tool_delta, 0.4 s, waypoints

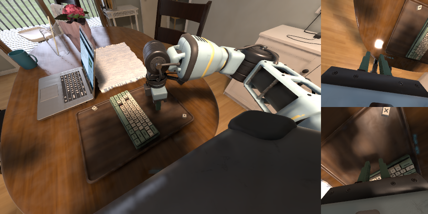R -14 362 292, -1 100 0, 24 0 -97, 25. L -355 169 25, 1 100 -1, 81 0 58, 25. Base. Camera 428, 0 79 61, 100 0 0

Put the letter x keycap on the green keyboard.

R603550512500501540500 L500500500500500500500
